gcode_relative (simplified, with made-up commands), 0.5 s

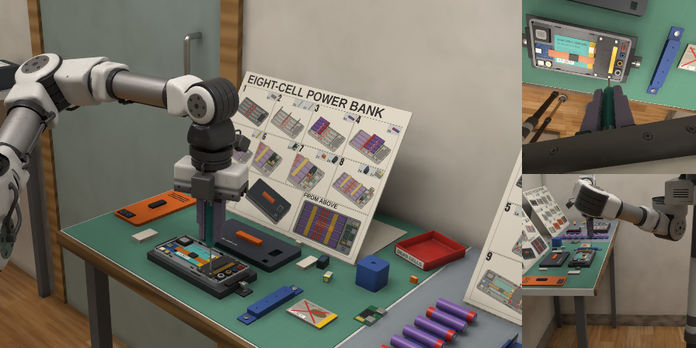R 599 -51 959, 0 0 -100, 63 -78 0, 14. Base. Camera 132 -912 1466, 51 77 -38, 84 -53 3

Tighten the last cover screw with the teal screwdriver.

G91 G1 X-1.2 Y-0.3 Z0.5 A0.1 B0.0 C62.5 S0.0
